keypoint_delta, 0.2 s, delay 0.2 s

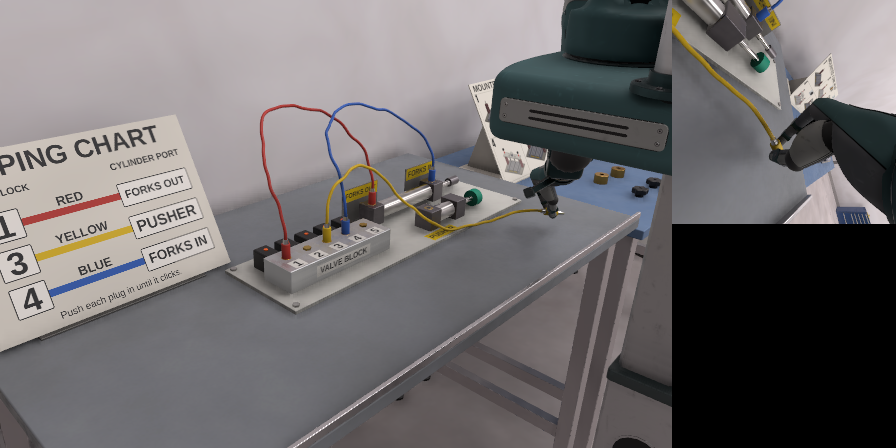R 458 502 1218, 33 92 22, -15 -18 97, 3, tips 15 33 124, 16 58 126, 7 45 62. Base. Camera 1403, 0 41 91, 100 -1 0

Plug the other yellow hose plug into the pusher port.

R478476491447509522455506512t503521492i504479491m500500500 B500500500
